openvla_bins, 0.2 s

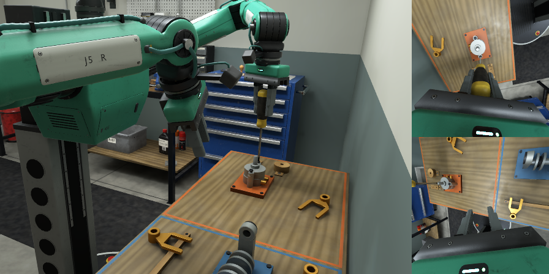R -9 12 596, 23 77 60, -18 64 -75, 32. L 153 -72 826, -2 95 32, -64 -26 72, 29. Base. Camera 398, 4 -95 -32

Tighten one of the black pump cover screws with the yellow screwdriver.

128 128 128 128 128 128 74 128 128 128 125 206 154 0 128 128 128
